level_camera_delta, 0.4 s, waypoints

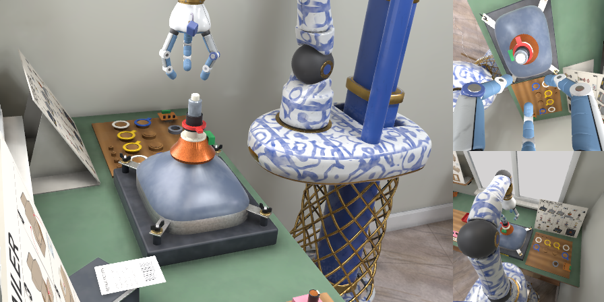R -56 375 1107, 1 100 0, -92 1 40, 61, tips 0 -39 147, 33 20 147, -33 19 147. Base. Camera 711, 4 46 89, 100 -8 0

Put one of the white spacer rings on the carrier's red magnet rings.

R447612580500504500499t500500500i500500500m500500500
